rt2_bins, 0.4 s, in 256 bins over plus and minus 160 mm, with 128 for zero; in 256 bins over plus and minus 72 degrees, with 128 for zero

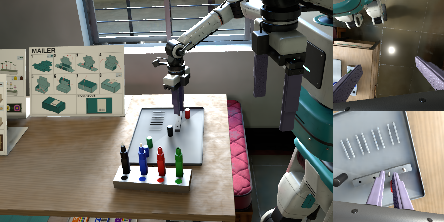R 396 -463 826, 0 0 -100, -65 -76 0, 18. L 310 207 1200, 0 0 -100, 0 100 0, 128. Base. Camera 599 831 1591, -10 -86 -51, -99 16 -7

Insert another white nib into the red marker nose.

0 128 128 124 128 128 128 218 128 128 128 128 128 128 0 128 128 128
